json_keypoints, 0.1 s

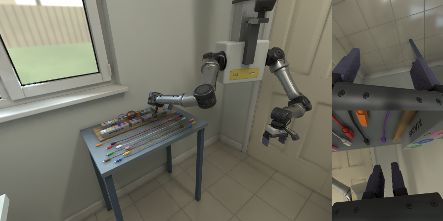R 82 -530 893, -51 63 -59, -78 -63 0, 17. L 449 8 766, 0 0 -100, 0 -100 0, 94. Base. Camera 1133 -693 1371, -90 12 -43, 15 99 -5
{"right": {"points": [142.5, -605.5, 963.5, 95.8, -518.8, 892.6, 67.2, -542.0, 892.5]}, "left": {"points": [448.9, 8.2, 885.9, 448.8, -48.7, 765.9, 448.8, 65.3, 766.0]}, "base": [0.0, 0.0, 0.000]}

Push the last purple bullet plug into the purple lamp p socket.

{"right": {"points": [138.3, -581.8, 934.4, 84.5, -493.5, 870.8, 57.0, -517.9, 870.8]}, "left": {"points": [448.5, 8.4, 885.7, 448.4, -48.6, 765.7, 448.4, 65.4, 765.7]}, "base": [-0.1, 0.0, 0.000]}
